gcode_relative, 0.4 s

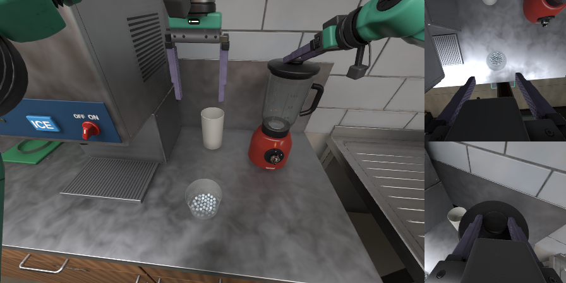R 684 -181 1311, 77 36 -53, 42 -91 0, 51. L 470 68 1287, 0 0 -100, 0 -100 0, 80. Camera 138 8 1441, 76 8 -65, 10 -99 0

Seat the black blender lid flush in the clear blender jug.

T1 G91 G1 X1.8 Y-1.7 Z-9.8 A0.0 B0.0 C0.0 S40.7
T2 G91 G1 X0.3 Y0.3 Z-0.2
